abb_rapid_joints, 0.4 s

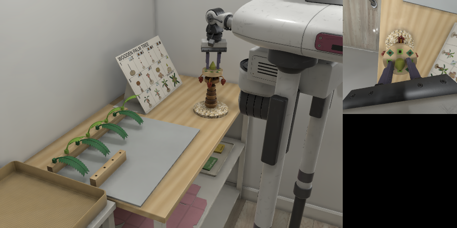R joints 82 99 -85 75 -82 96 -134, 680 -415 227, 1 0 -100, 78 63 0, 36. Torso joints 660. Base. Camera -159 865 774, 57 -68 -46, -76 -64 -1
MoveAbsJ [81.7,99.4,-85.2,75.4,-82.1,96.5,-134.2], vmax, fine, tool0;
g_MoveTo 35.6;
Set_torso [659.6];
Set_base [0.0,0.0,0.0];

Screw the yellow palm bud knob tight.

MoveAbsJ [81.7,99.5,-85.2,75.5,-82.2,96.4,-134.1], vmax, fine, tool0;
g_MoveTo 0.0;
